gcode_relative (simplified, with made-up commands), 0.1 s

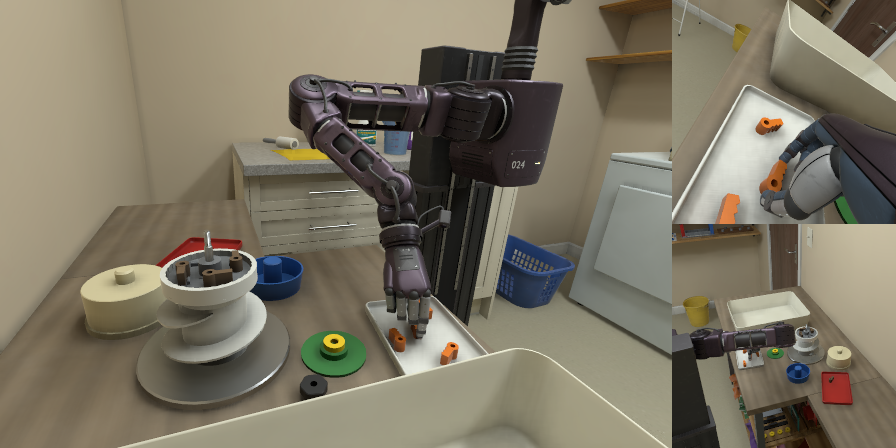R 295 -409 823, 6 13 -99, 89 -45 0, 19, tips 12 17 104, 12 61 105, 5 36 62, -8 34 55, -18 33 50. Base. Camera 645 -721 1139, -85 41 -34, 42 91 4

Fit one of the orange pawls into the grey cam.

G91 G1 X0.0 Y0.0 Z0.0 A0.0 B0.0 C0.0 S2.6
M100 (thumb) 0.0 3.2 -0.9
M100 (index) 0.0 -2.9 -0.9
M100 (middle) 0.0 0.0 -1.0
M100 (little) 0.6 0.0 -1.6
